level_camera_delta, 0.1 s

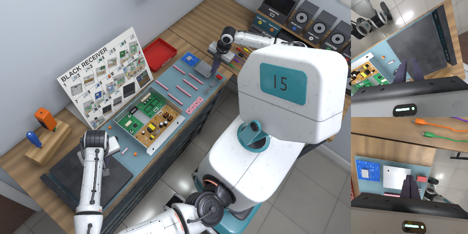R 354 1059 892, 0 100 0, 78 0 -62, 1. L -148 965 318, -5 100 7, -85 0 -52, 19. Base. Camera 1109, 12 87 48, 99 -14 0

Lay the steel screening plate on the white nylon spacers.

R496463496500500500499 L500500500 B500500500
